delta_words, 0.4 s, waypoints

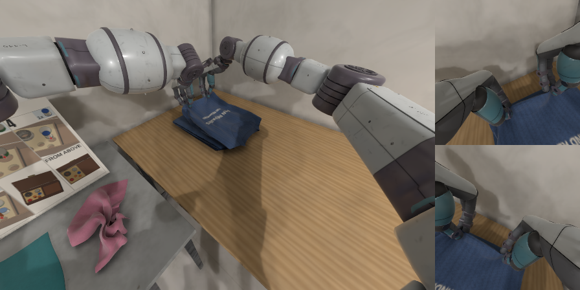R -61 351 760, -9 99 -10, -77 -1 63, 0, tips 20 46 153, 34 62 154, 5 67 154. L -144 350 654, 12 98 16, 77 1 -64, 0, tips 20 -47 153, 25 -68 155, 6 -69 153. Base. Head -20 44. Camera 466, 0 70 72, 100 0 0

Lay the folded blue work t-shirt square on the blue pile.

R left 23 down 36 away 18 tipnear 3 ccw 1 tipright 4t505530488i495484492m501492496 L left 23 down 36 away 18 tipnear 3 cw 1 tipright 4 close 1t505473489i504521491m501506498 B500500500 E500500
